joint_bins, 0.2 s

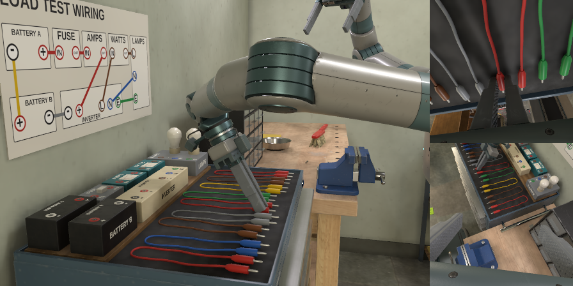R joints 117 66 -47 108 -49 105 -171, 391 -315 428, 33 56 -76, 86 -51 0, 128. L joints 105 34 -111 96 -55 95 53, 509 199 17, -50 4 -87, -7 -100 -1, 11. Torso joints 678. Base. Camera 362 1097 344, 26 -94 -20, -96 -27 -1

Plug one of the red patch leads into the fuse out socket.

128 128 128 128 128 128 128 255 130 128 129 127 130 131 128 0 128 128 128 128
